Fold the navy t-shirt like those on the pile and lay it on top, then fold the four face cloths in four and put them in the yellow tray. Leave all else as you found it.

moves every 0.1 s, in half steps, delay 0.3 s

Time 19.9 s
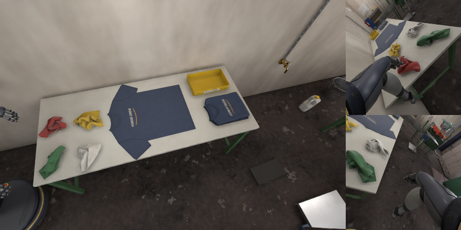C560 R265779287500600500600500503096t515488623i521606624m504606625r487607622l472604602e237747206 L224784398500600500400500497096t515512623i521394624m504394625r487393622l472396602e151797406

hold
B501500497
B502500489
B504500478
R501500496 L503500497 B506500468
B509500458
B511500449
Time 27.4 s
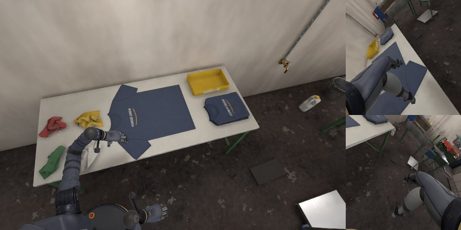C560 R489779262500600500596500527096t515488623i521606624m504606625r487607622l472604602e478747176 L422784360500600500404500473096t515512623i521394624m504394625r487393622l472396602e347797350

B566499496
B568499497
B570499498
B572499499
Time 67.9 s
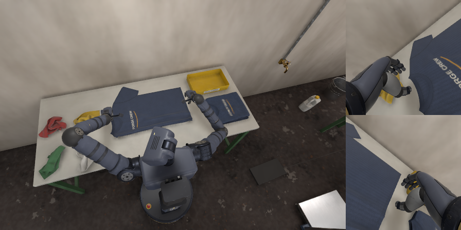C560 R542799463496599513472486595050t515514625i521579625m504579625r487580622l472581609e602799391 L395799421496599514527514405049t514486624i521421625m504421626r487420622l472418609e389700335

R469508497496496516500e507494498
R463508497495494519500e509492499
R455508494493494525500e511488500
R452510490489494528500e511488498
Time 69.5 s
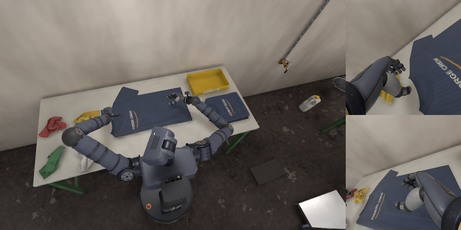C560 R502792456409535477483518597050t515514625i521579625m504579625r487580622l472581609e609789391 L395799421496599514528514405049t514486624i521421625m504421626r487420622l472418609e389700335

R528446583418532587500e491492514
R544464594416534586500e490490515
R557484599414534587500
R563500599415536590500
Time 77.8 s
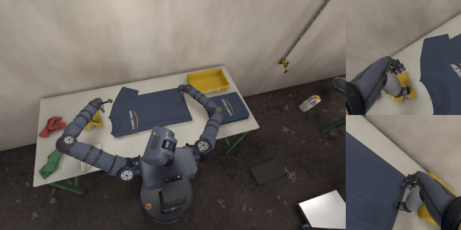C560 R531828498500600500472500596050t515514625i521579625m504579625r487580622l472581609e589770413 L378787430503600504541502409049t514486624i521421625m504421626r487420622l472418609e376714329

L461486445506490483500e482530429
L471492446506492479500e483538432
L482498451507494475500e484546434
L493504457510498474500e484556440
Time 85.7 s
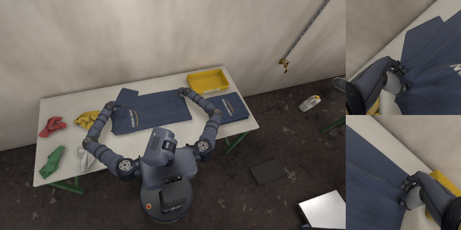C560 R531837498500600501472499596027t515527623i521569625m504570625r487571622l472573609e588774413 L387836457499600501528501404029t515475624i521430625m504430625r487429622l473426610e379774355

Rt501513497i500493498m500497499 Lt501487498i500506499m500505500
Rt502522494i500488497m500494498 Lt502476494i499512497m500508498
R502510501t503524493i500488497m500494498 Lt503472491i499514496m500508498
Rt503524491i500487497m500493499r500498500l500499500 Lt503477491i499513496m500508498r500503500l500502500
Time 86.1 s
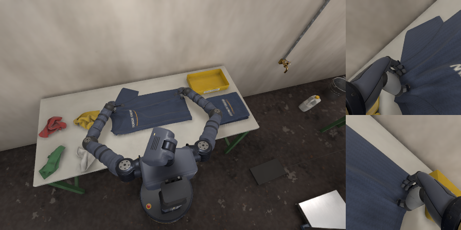C560 R531836498500600500472500596034t514523624i521572625m504572625r487569622l472571609e588774413 L387836457499600501528501404033t515477624i521429625m504428625r487431622l473430610e379774355

Rm500494499r500497500l500497500 Lt501489496i500508498r500504500l500503500
R501508498t500508497r500497500l500496500 L501508498t500495499i500506499m500503500r500504500l500504500
R500510500t500503500i499494499m500497500r500496500l500496500 Lt500499501i500504500r500503500
Rt499498502i499496500m500499501l500496500 L501510498t500502502i500503501m500501501r500503500l500503500
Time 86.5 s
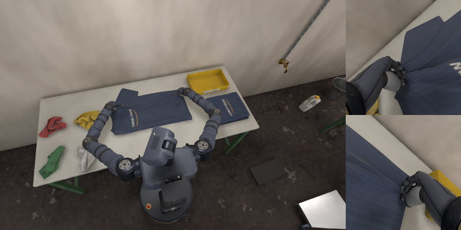C560 R531837498500600500472500596001t517546618i521561623m504564623r487565622l472568609e588774413 L387837457499600501528501404001t517455619i520440623m504438623r487435622l473434610e379775355

Rt499495502i500498500r500497500 L501512498t499505502i500501501r500503500l500503500
R503512499t499494502i500499500m500500501r500497500l501497500 Lt499505502r500503500l500503500
Rt499494503i500500501 Lt499505502r500503500l500503500
Rt499495502i500501501r500499500 L499512497t500504502m500500501l500501500
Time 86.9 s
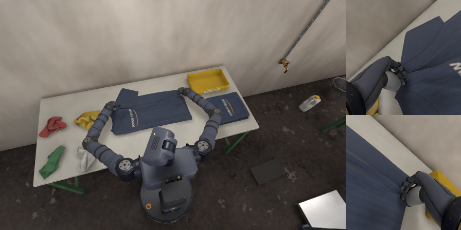C560 R531837498500600501472499596001t517545620i521560624m504562624r487561622l472563609e587774413 L387837457499600501528502404002t516457621i521441624m504439624r487440622l473438610e379775355

Rt499495502i500502501m500501501r500502500l500502500 Lt500505502i500498501m500499501r500498500l500498500
Rt499497501r500499500l500499500 Lt500503501r500500499l500500499
Rt500507498i500497499m500499500r500499500 Lt500496499i500502500m500501500
Rt501515495i500493498m500497499 L500512500t501490497i500505499m500502499r500502500l500502500
Rt501516494i500492498m500496499 L500510500t501491497
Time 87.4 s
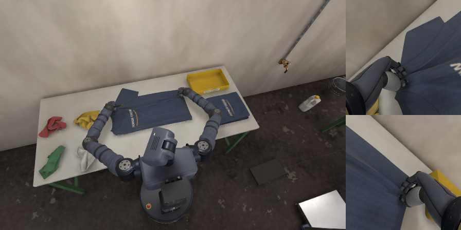C560 R531837498500600501472499596007t516538623i521560624m504562624r487559622l473561609e588774413 L387837457499600501528502404007t516462623i521441624m504439625r487442622l473440610e379775355

Rt503521490i499488496m500494498 Lt502486495i500507498m500504499
Rt503522488i499487495m501494498r500499500l500499500 Lt502482492i500510496m500505498r500501500l500501500
R501514498t503523488i499486495m501494498 Lt503476488i499514495m500507498
Rt503524488m501493498r500498500l500499500 L501512498t503474486i499515494m500508497r500501500l500501500
Rt503524487i500485494l500499500 Ll500501500
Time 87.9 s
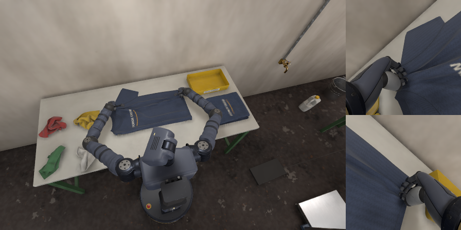C560 R531837498500600501472499596000t516544621i521558624m504559624r487558622l473560609e588774413 L387837457499600501528501404001t516458622i521442624m504441624r487443622l472442609e379775355

Ri500484494m500492497l500498500 L498510499t504474486i500516493r500502500l500502500
Rt503525487r500499500 Li500517493m501508497
L500512500t504473486
Rr500499500
hold
Ri498483493r500499500
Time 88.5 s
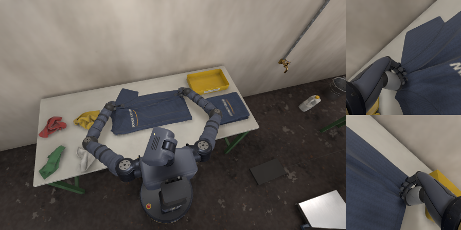C560 R531837498500600501472499596000t517544622i522558624m504558624r487555622l473557609e588774413 L387837457499600501528501404000t517457622i522443624m504442624r487446622l472444609e379775355

hold
Lm500509496
Rt503525486m501492497
R503510499 L501508498
R504502495 L502500494r500501500
R506490489l500499500 L502488488l500501500
R508474484 L503472480
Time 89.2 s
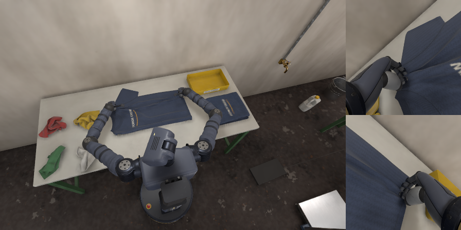C560 R531837498500600501472499596000t516545622i520558624m504558624r487554622l473557609e588774413 L387837457499600501528501404000t517457622i522442625m504442625r487446622l472444609e379775355

R509460478 L505460474498500499500
R510456474497500501500 L506458472
R509458471496500500500 L507458471496500499500i497518493
R509458471496500499500 L509458471
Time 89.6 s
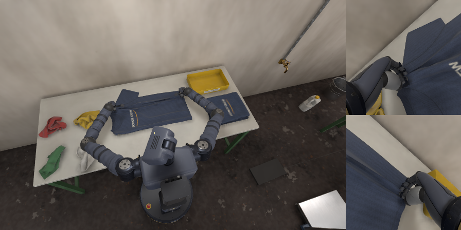C560 R532833495500600500472500596000t516545622i520558625m504557624r487554622l472556609e591773412 L388833454499600500528500404000t517456622i523442625m504442624r487447622l472445609e377773353

R511458472496500499500 L508458469496500499500
R510458468496500499500 L508460467496500499500t504473485
R511460466496500499500 L509460465496500499500
R511460466496500499500e525476486 L510462463496500499500e486478475
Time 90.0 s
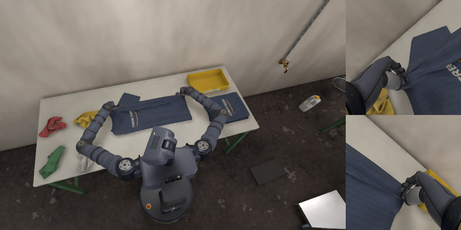C560 R534824489500600498472502596000t516545622i520558625m504557624r487554622l473556609e597769409 L390823447500600498528498404000t516456622i520442625m504443624r487447622l472445609e373769348

R511462466t503526486e525476486 L510462463496500499500e488476476
R512462464496500499500 L510462463496500499500
R513464460496500500500 L510462461496500499500
R511464459496500500500i500482493 L511464459496500499500
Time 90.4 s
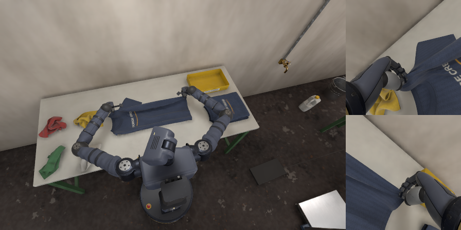C560 R537815482501600496472504596000t516545622i520558625m504557624r487554622l473556609e602765406 L392815440501600496528496404000t515456622i519442625m504443624r487447622l472445609e370765342

R512466457496500499500 L511466459496500499500
R513466456496500499500r500499500 L510466457496500499500
R512470457496500499500m500493497l500499500 L512470457496500499500
R511474459496498499500 L510474461496500499500
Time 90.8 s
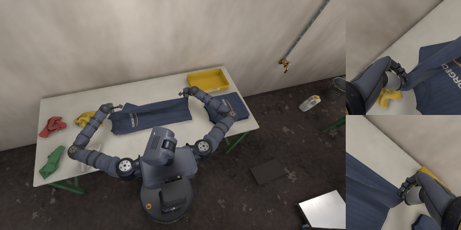C560 R539807473502600494473506596000t517545622i522558625m504557624r487554622l472556609e608761402 L394807431502600494528494404000t515456622i519442625m504443624r487447622l472445609e367762337

R511480466 L508478467
R510484474498500499500t502526486i497481493 L507484475496500499500
R504490484 L504490484
R502496494498500499500 L503496493
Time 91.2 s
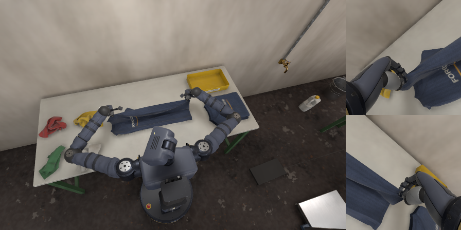C560 R542800463503600492472509596000t518545622i523558625m504556624r487553622l472555609e613759398 L396800422503600492528491404000t515456622i519442625m504443624r487447622l472445609e365759331

Ri495481492m500493497r500499500l500499500
R500500500t502525486
Rm501492497
Ri498480491
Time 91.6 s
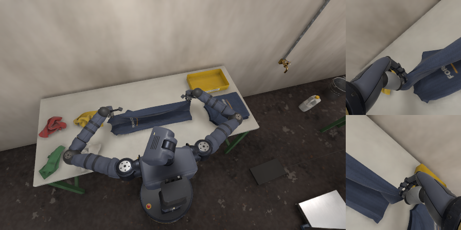C560 R543799461503600491472510596000t518547621i525558626m504556624r487553622l472555609e615758396 L397798419503600491528490405000t515456622i519442625m504443624r487447622l472445609e365758329

hold
hold
Rr500499500
hold
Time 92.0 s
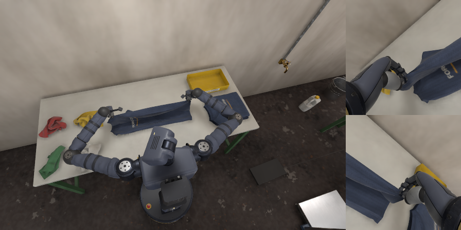C560 R543799460503600491472510596000t517548621i523559626m504556624r487552622l472554609e615758396 L397799419503599490528490405000t515456622i519442625m504443624r487447622l472445609e365758329

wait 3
R502492494 L501492496
R502484488 L502484488
R505476481 L505476481
R507470477 L507470477
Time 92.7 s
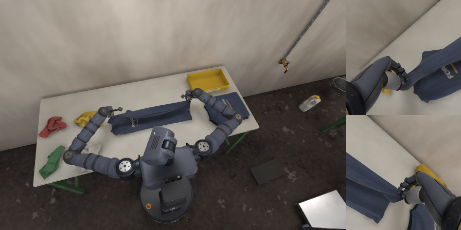C560 R543799460503600491472510596000t518548621i525558626m504556625r487551622l472554609e615758396 L397798419503599490528490405000t515456622i519442625m504443624r487447622l472445609e365758329

R508464473 L508464473502500501500
R509462469 L509460471
R508460469 L508460469
R508460469 L508460469
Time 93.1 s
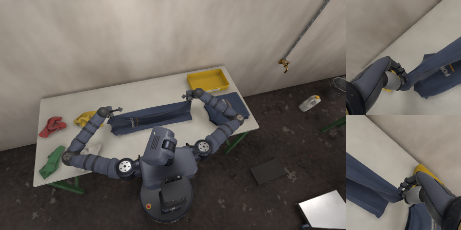C560 R544793456503600491472509596000t518548621i525558626m504556625r487551622l472554609e616756394 L399793415503600491528490405000t515456622i519442625m504443624r487447622l472445609e364757327

R509460469 L509460469
R508460469499500502500 L509460469e499480485
R509460469 L509460469
R509460469500500500500e507484488 L509460469499502502500
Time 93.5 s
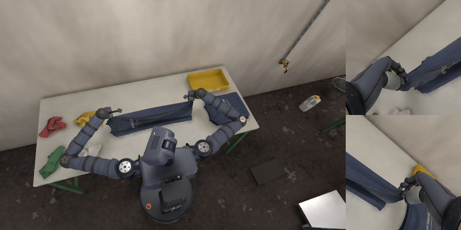C560 R546784449503600491472509596000t518548621i525558626m504556625r487551622l472554609e619754391 L401784408503600491528491404000t515456622i519442625m504443624r487447622l472445609e364755323

R507462471e506484489 L508464473
R507468475e503488493 L505470476500500500500
R505476482 L505476481
R503482486 L505482487
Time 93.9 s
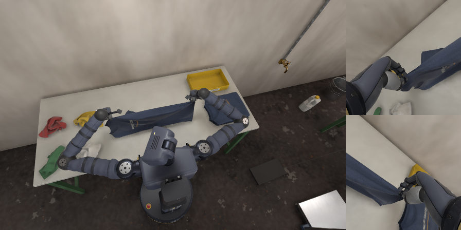C560 R548776443502600491472509596000t518548621i525558626m504556625r487551622l472554609e621752388 L403775401502600491527491404000t515456622i519442625m504443624r487447622l472445609e363751320

R503490493 L503490493
L501496498
hold
hold
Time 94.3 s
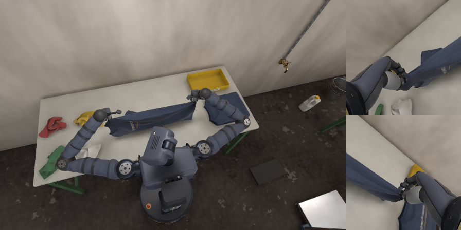C560 R549771439502600491472509596000t518548621i525558626m504556625r487551622l472554609e622750386 L404771398502600492528491404000t515456622i519442625m504443624r487447622l472445609e363750318

hold
hold
hold
hold
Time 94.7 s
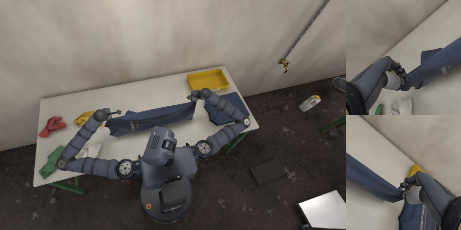C560 R549771439502600491472509596000t518548621i525558626m504556625r487551622l472554609e622750386 L404771398502600492528491404000t515456622i519442625m504443624r487447622l472445609e363750318

hold
hold
hold
hold
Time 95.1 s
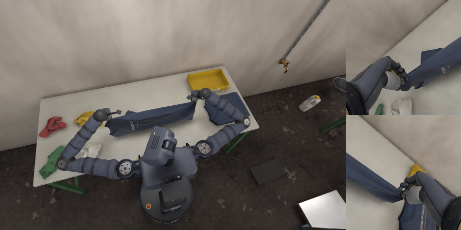C560 R549771439502600491472509596000t518548621i525558626m504556625r487551622l472554609e622750386 L404771398502600491528491404000t515456622i519442625m504443624r487447622l472445609e363750318

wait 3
R498502506 L498502506
R497506514 L495506513
R493510523 L493510523498500499500
R491514531498500499500 L491514529
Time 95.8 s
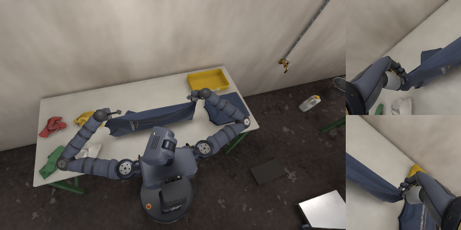C560 R549771439502600491472509596000t518548621i525558626m504556625r487551622l472554609e622750386 L404771398502600492528491404000t515456622i519442625m504443624r487447622l472445609e363750318

R491518535 L491518531498500499500
R491520535498500499500 L490522532498500499500
R492522533498500499500 L490524532498500499500
R491524531498500499500 L492524533498500499500
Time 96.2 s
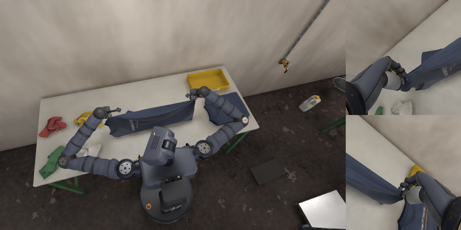C560 R547773444503599490472510596000t518548621i525558626m504556625r487551622l472554609e620750389 L402773403502600490527490404000t515456622i519442625m504443624r487447622l472445609e364750321

R491526531498500499500 L492526531498500499500
R492528531498500499500 L491526529498500499500
R493528529498500499500 L491528529498500499500
R491528529498500499500 L491530529498498499500
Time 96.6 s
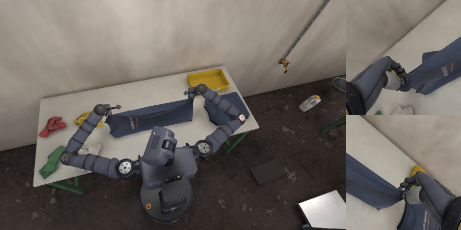C560 R545779452503599488472512595000t518548621i525558626m504556625r487551622l472554609e617752393 L400779410503599488527488405000t515456622i519442625m504443624r487447622l472445609e364752326

R491530529498502499500 L491530529498500499500
R491532529498500499500 L491530529498500499500
R492532527498500499500 L492532527498500499500
R494532528496500499500e485504516 L492534527496500499500
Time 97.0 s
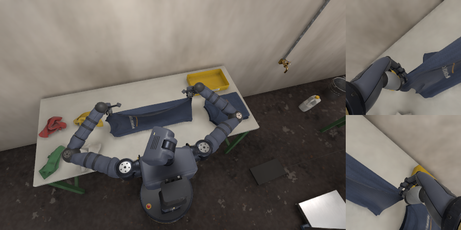C560 R543785458504599486472514595000t518548621i525558626m504556625r487551622l472554609e613753397 L398785417504599486528486405000t515456622i519442625m504443624r487447622l472445609e365754330

R494534528e484502515 L492532527
R492534527498500499500 L492534527498500499500
R492534527498500499500 L492536527
R492534527498500499500 L492534527498500499500e506504517
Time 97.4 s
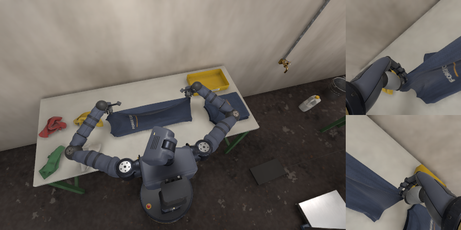C560 R542792464504599483473517595000t518548621i525558626m504556625r487551622l472554609e610755401 L396792423505599484527483405000t515456622i519442625m504443624r487447622l472445609e366756335

R492534527498500499500 L493534525
R493536525498500499500 L493534525498500499500
R495536526498500499500 L492536527
R493536525498500499500 L492536527497500501500
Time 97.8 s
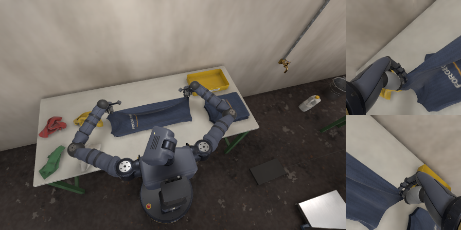C560 R540800470505598481472519594000t518548621i525558626m504556625r487551622l472554609e606757404 L395800429506598482527481406000t515456622i519442625m504443624r487447622l472445609e368758339

R493536525498500499500 L492536527496500500500
R492536527498500499500 L493536525
R494536528498502499500 L493534525498498499500
R492534527498500499500 L492534527498500499500
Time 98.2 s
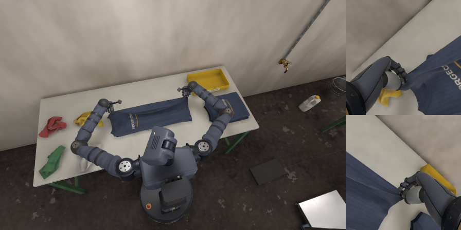C560 R538808476506598480472521594000t518548621i525558626m504556625r487551622l472554609e601760407 L393808434506598480527479406000t515456622i519442625m504443624r487447622l472445609e370761344

R492534527498500499500 L492534527498500499500
R492534527498500499500 L492534527498500499500
R492532527498500499500 L494534528498500499500
R492532527496500499500 L492534527498500499500
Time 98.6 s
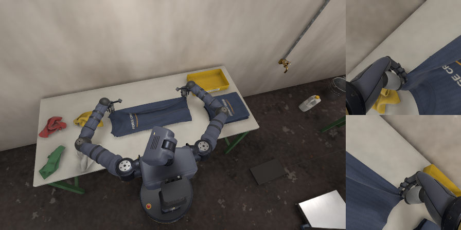C560 R536816482506597477473524593000t518548621i525558626m504556625r487551622l472554609e596763411 L391816440506597477527476407000t515456622i519442625m504443624r487447622l472445609e373764350

R492534527 L491532529498500499500
R491532529498500499500 L491532531498500499500
R492530531 L493530529498500499500i501519492
R492530531498500499500 L493528529497500501500
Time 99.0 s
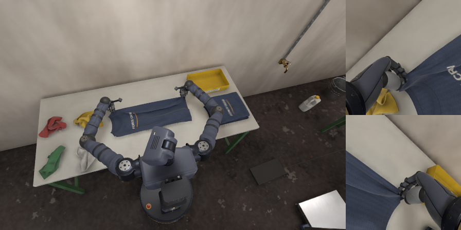C560 R535824488507596475473526593000t518548621i525558626m504556625r487551622l472554609e588766414 L389824446507597475526474407000t515456622i519442625m504443624r487447622l472445609e377767355

R492526527 L491526529
R493522525499500497500 L492524527498500499500r500501500
R495518519 L495518519
R495512513 L497512514
